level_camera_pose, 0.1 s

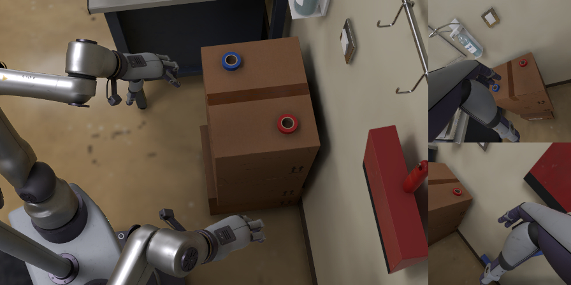R 3 1157 239, 0 100 0, 89 0 46, 106, tips 16 -12 136, 28 115 137, 6 116 138, -18 116 134. L -182 1163 616, 0 100 0, -89 0 -46, 106, tips 17 12 136, 28 -115 137, 6 -116 138, -18 -116 134. Camera 2342, -2 93 38, 100 2 0
R501789310500600500589500546106t500500500i500500500m500500500r500500500 L454791404500600500411500454106t500500500i500500500m500500500r500500500

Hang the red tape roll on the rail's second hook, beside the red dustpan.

L462795405500600500410500455106
